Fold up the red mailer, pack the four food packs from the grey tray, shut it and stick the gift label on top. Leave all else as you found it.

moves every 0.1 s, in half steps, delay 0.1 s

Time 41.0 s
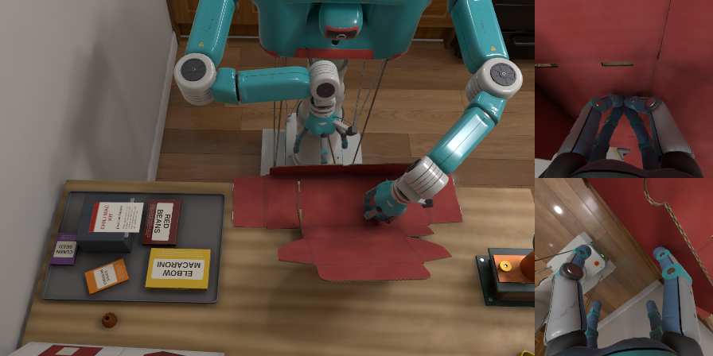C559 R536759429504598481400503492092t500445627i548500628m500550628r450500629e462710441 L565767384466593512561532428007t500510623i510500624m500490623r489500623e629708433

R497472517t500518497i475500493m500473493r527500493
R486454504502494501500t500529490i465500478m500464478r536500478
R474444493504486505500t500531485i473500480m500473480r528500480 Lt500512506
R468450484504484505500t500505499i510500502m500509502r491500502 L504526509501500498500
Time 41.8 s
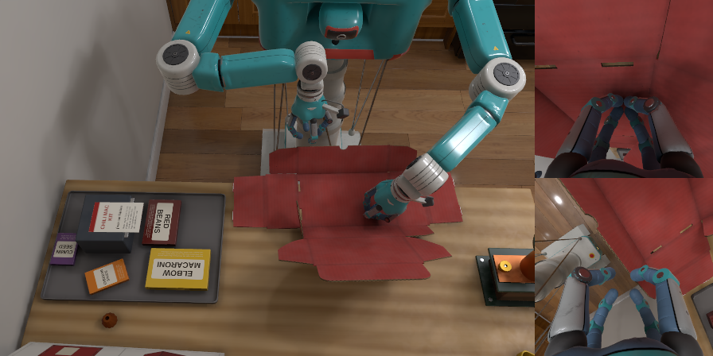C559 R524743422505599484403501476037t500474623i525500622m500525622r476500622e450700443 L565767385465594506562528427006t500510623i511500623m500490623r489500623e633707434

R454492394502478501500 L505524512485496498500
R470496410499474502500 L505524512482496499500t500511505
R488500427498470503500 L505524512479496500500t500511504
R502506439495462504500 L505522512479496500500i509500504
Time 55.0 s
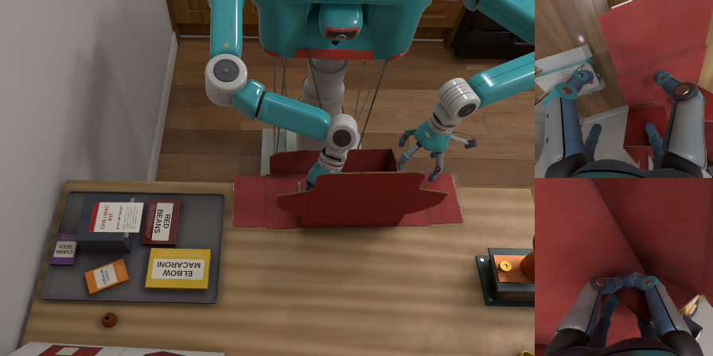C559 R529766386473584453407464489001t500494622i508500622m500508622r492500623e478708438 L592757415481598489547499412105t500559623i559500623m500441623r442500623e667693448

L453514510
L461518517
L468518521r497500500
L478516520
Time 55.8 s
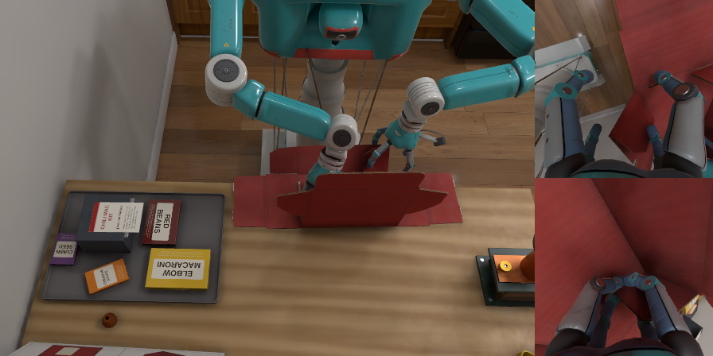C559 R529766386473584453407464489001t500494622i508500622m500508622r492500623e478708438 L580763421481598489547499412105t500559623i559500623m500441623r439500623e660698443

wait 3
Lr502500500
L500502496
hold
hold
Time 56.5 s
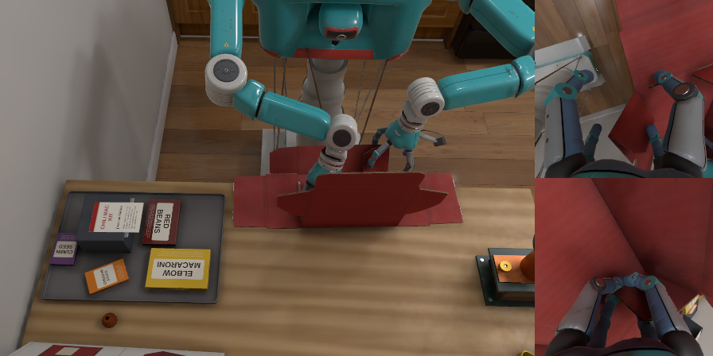C559 R529766386473584453407464489001t500494622i508500622m500508622r492500623e478708438 L580763421481598489547499412105t500559623i559500623m500441623r440500623e660699443

hold
L562484500t500504500i504500500m500496500r498500501
L619468500t500505500r496500501e594454569
L615470503t500506500i506500500m500494500r494500501
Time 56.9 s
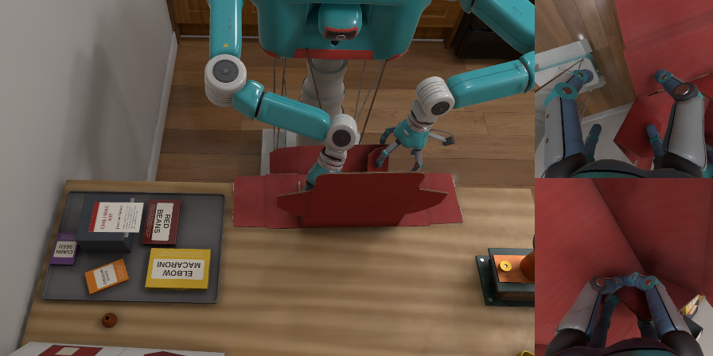C559 R529766386473584453407464489001t500494622i508500622m500508622r492500623e478708438 L593760421481598489547499412110t500562623i562500623m500438623r438500623e670694450

L580482504500498500500t500503500i503500500m500497500r497500500
R499526502 L543498522501482503500t500506500i507500500m500493500r494500500
L520512543500462504500t500503500i503500500m500497500r498500500
L506522558497444505500t500506500i506500500m500494500r494500500
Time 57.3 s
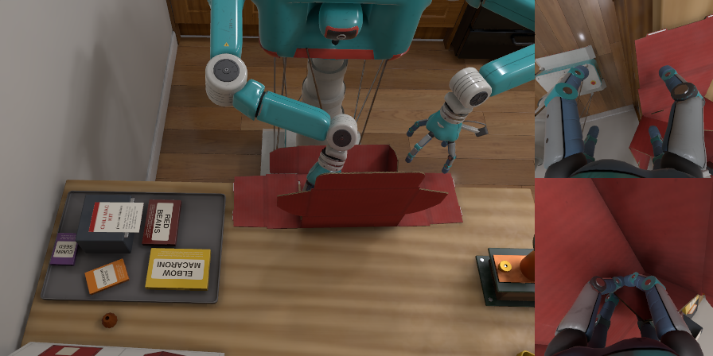C559 R529766386473584453407464489001t500494622i508500622m500508622r492500623e478708438 L605759426481597486559500419124t500568623i569500623m500431623r432500624e680691461

L504532562495434509500m500496500
L509550542496434511500
L514568517494440510500i501500500
L516590504492446510500
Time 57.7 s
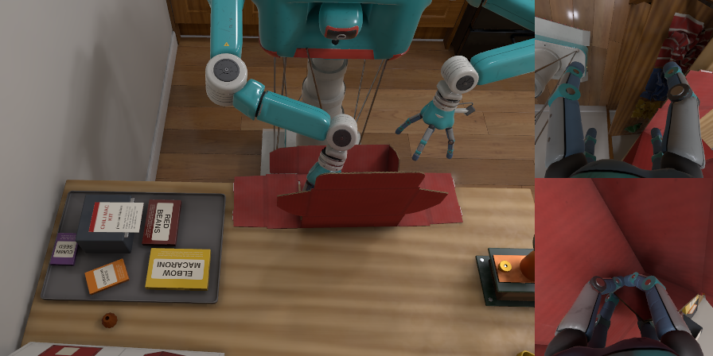C559 R529766386473584453407464489001t500494622i508500622m500508622r492500623e478708438 L607770435484595473590502456126t500572623i572500623m500427623r428500623e683700466

L518600501492454510500e503590531
L516576493494468506500e502578533
L509540480498484503500e498554524
L503518458499494502500e492538510
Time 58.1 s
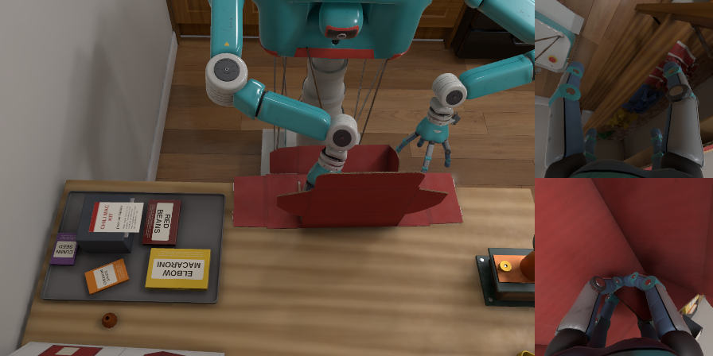C559 R529766386473584453407464489001t500494622i508500622m500508622r492500623e478708438 L610786434487593466598506479126t500572623i573500623m500427623r428500624e683716472

L502506444e490522497
L507484458499508502500
L514464478496516503500
L517440491494526503500
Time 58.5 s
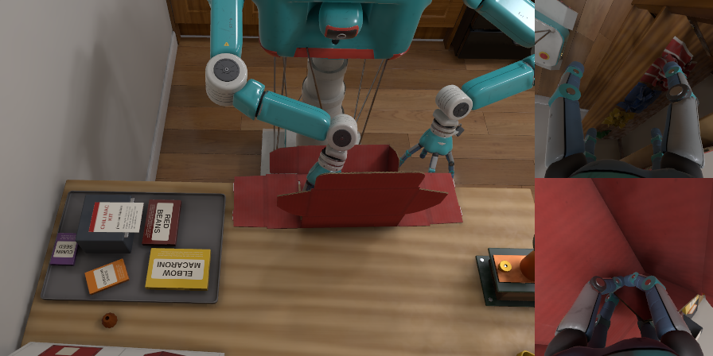C559 R529766386473584453407464489001t500494622i508500622m500508622r492500623e478708438 L611783426484592465596507474126t500572623i573500623m500427623r428500624e684715472

L515422494494534503500r499500499
L503418495490536501500
L486424492486534501500
L474438493487522499500r497500499e503470495
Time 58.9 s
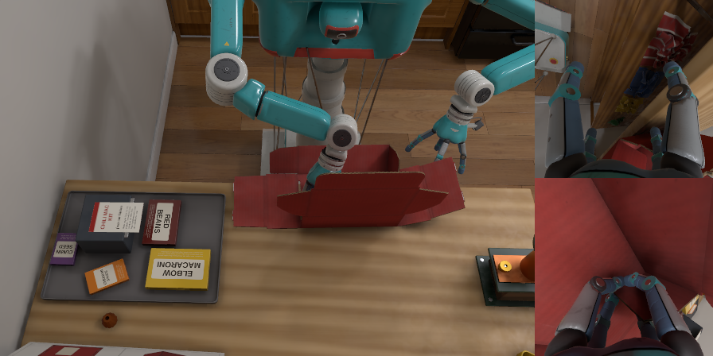C559 R529766386473584453407464489001t500494622i508500622m500508622r492500623e478708438 L612766425473589463586505450126t500572623i573500623m500427623r429500624e689702475

L469454494487506499500r497500499e490488481
L462472495487496499500r497500499e483512472
L456484496484490500500
L450496500480474503500r498500499
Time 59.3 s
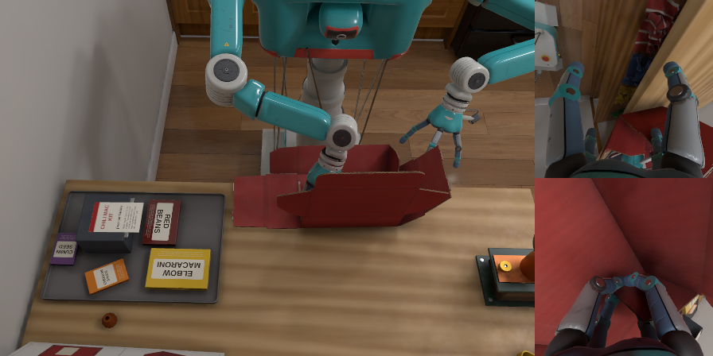C559 R529766386473584453407464489001t500494622i508500622m500508622r492500623e478708438 L602759424475584451588498452126t500572623i573500623m500427623r427500623e686703470

L446504502477458508500r498500499e443616466
L456504501478462511500e443624487
L472500496483472509500e456596501
L487492474490490506500e476556507
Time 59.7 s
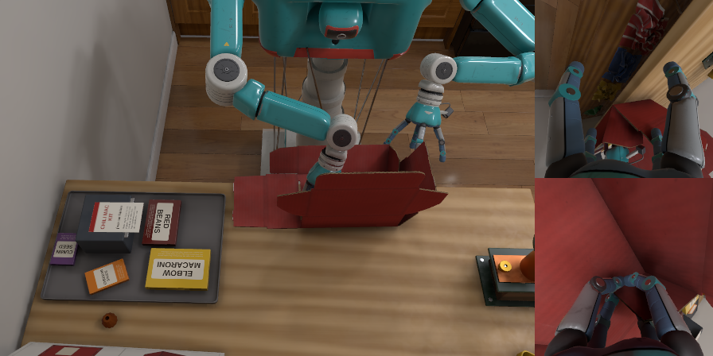C559 R529766386473584453407464489001t500494622i508500622m500508622r492500623e478708438 L595759424484575436597499475126t500572623i573500623m500427623r427500623e675726466

L494484453495504502500e489528508
L499480449495510497500e494514503
L500478454494510494500e494500494
L500478463493510492500e496488486
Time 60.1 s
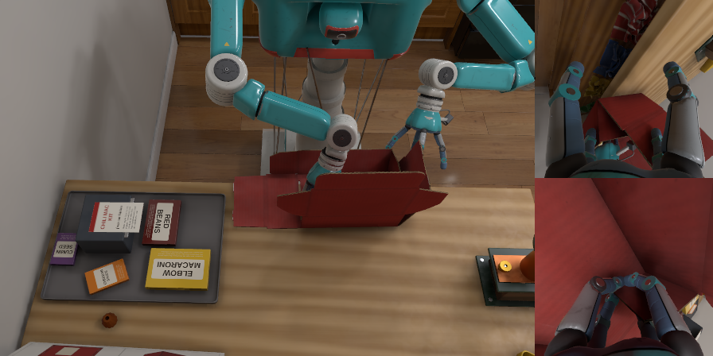C559 R530766386473584453407464489001t500494622i508500622m500508622r492500622e478708438 L594755413482572433595496469126t500572623i573500623m500427623r427500623e673729466

L499478469492510489500m500501500e498480483
L495478476491516483500
L491480483489520478500m500502500
L492488489492516482500
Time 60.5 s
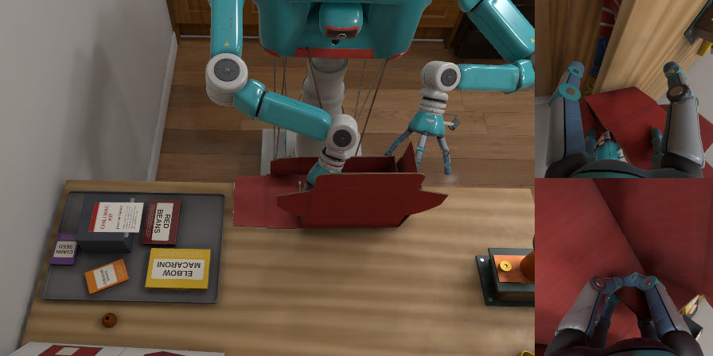C559 R530766386473584453407464489001t500494622i508500622m500508622r492500622e479708438 L593751409482570431590482459126t500572623i573500623m500426623r427500623e672725462

L494494494496508491500m500502501
hold
L499498497501500498500
Lm500502501
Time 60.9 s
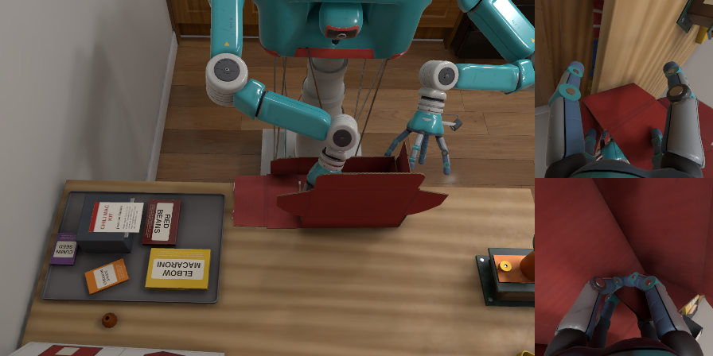C559 R530766386473584453407465489001t500494622i508500622m500508622r492500622e479708438 L593750409483570430587477456126t500572623i573500623m500427623r427500623e672724461

L499500497500500500500
Lr499500500
L499498497500502500500t500499500i498500500m500503501r501500500
L491494495498508492500t500495502i493500503m500508503r508500503
L483492493496514486500t500489503i483500505m500517505r518500505
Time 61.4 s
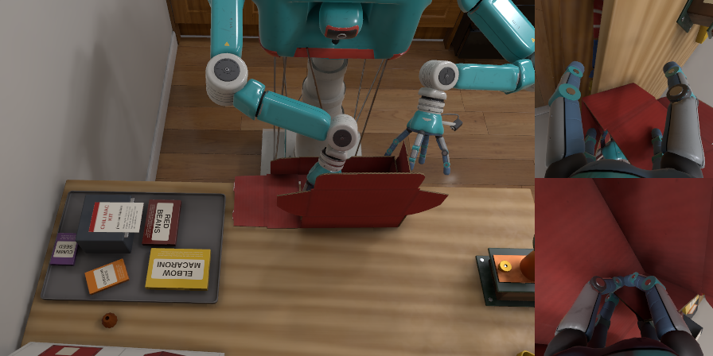C559 R530766386473584453407464489001t500494622i508500622m500508622r492500622e479708438 L592749409482569430585475454126t500571624i571500624m500428623r429500623e671723460

L479492493497516485500t500480504i470500505m500531505r531500505
L478496490499518486500t500480503i468500503m500533503r532500503
L476500489504520489500i478500500
R498526503504498500500 L476504486509522491500t500498500i496500499m500513500r504500499
